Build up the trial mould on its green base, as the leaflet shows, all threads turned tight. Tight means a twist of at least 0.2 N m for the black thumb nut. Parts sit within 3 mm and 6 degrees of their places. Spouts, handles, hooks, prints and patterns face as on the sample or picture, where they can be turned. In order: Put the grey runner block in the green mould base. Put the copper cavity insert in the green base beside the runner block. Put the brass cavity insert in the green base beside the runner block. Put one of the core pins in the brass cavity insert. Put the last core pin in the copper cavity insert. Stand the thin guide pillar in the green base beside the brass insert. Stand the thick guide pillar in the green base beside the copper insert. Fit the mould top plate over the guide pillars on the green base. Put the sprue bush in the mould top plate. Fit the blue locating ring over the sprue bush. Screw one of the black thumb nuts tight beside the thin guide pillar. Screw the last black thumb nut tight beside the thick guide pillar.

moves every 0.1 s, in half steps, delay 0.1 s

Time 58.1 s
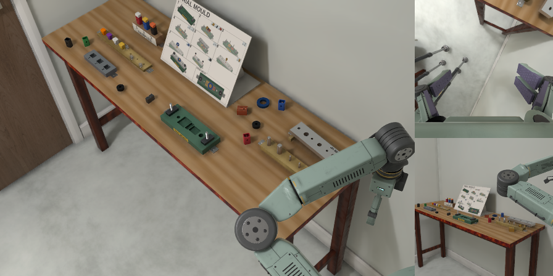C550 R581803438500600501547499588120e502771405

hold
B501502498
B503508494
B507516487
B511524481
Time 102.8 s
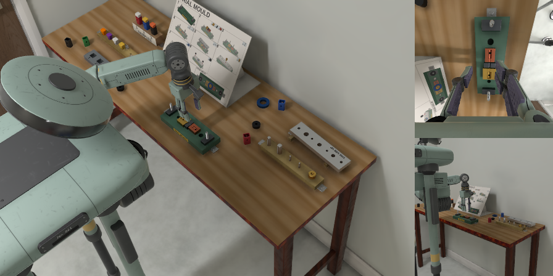C550 R458835560507600503425507434047e366790542

R599500435505500486500
R597500437505500484500
R599500435505500484500
R599500435505500486500
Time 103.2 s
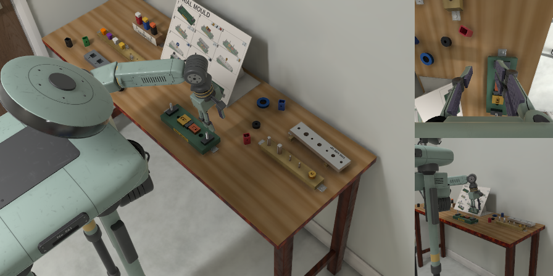C550 R478835547517598507426517435047e379788549

R599502435507500486500
R599502437507500484500
R601500435505500484500
R599500437505500486500
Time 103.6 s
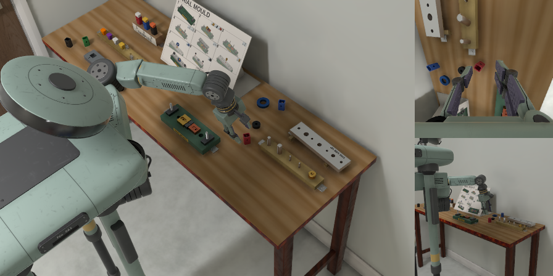C550 R499835533527596512429528436047e397784554

R595500437505500486500
R585500446505500486500
R570500456505500488500e574498498
R548500469
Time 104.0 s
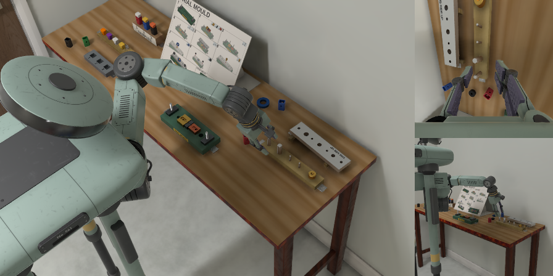C550 R518835520535592516432537437047e418781555

R533500480502502496500
R516500491
R504500498500500498500
hold
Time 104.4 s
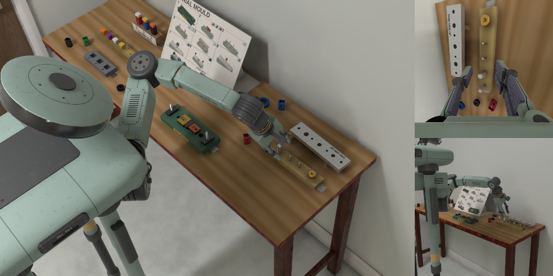C550 R526835515538591517433540438047e427781555

hold
hold
R506504504496500506472
R514510505493500516500
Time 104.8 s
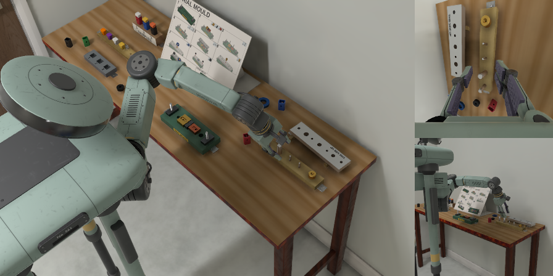C550 R526835515539591517433540438047e427781555

R522520509487500527500
R527528511484500535500
R527534513482500539500
R524536509484502539500
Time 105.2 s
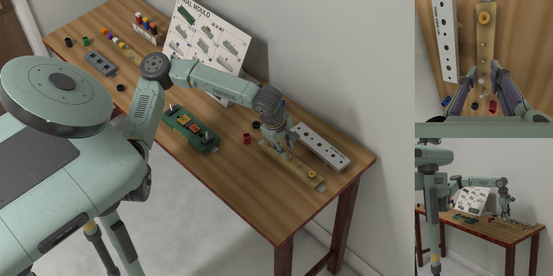C550 R531840517519598507427519435024e436782553

R516536507489502529500
R508534504495500518500
R500528502
R500522500
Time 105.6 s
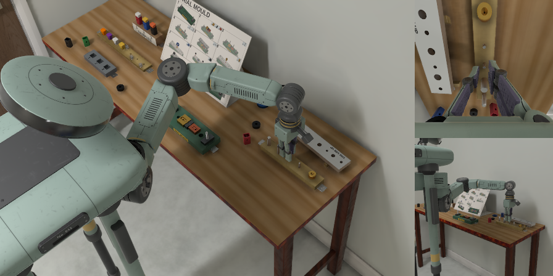C550 R534847519500600500424500435019e449786551

R500514500
hold
hold
hold
R500500500498500500481
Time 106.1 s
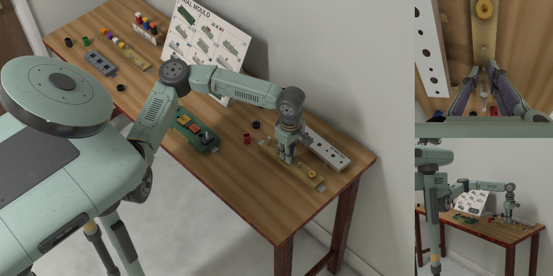C550 R534850518500600500424500435019e449788551

hold
R500500500500500500500
hold
hold
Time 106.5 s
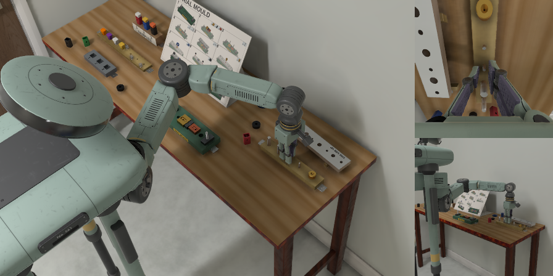C550 R534850519500600500424500434019e449788551

hold
hold
hold
hold
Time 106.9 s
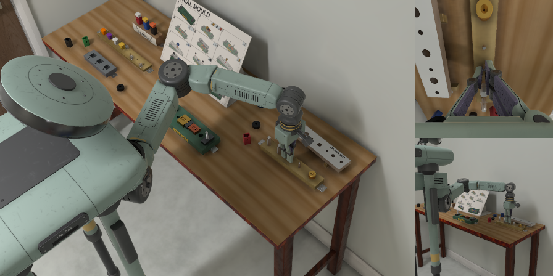C550 R534850518500600500424500435005e449788551

hold
hold
hold
hold
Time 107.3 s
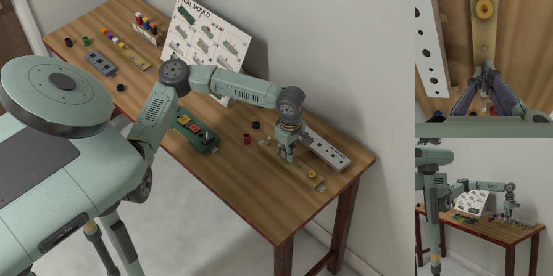C550 R534850518500600500424500435004e449788551

hold
R500484500
R498468500
R496454502
R490446507
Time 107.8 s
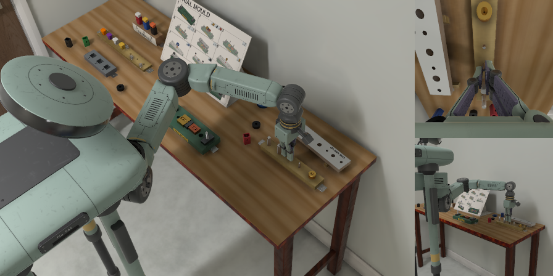C550 R534848518500600500424500435004e449786550

R473446515
R453452526
R428470542
R409486551
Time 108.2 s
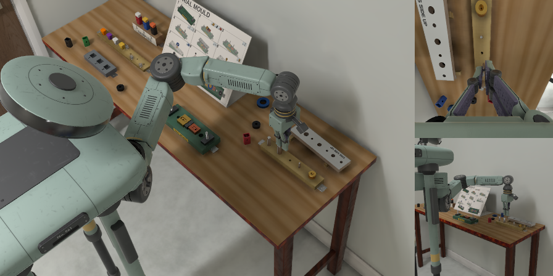C550 R528836522501600500424501435004e443781551

R397496557
R395500560
R393504560
R391504562
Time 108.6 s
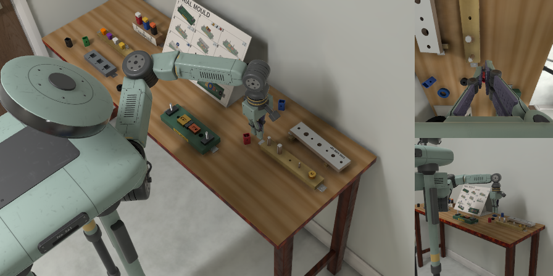C550 R508834533501600500424501435004e420781555

R393504562
R393504562
R391506562e391528480
R393506560e396528473
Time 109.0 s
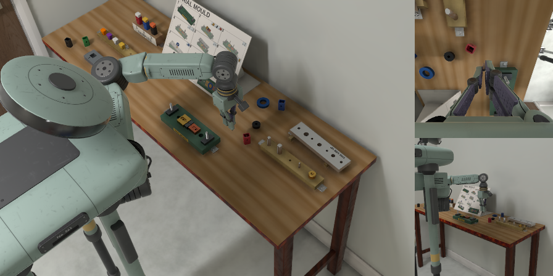C550 R485835546501600500424501435004e395784554

R393504562
R395504560
R399504557
R405506555e423484450
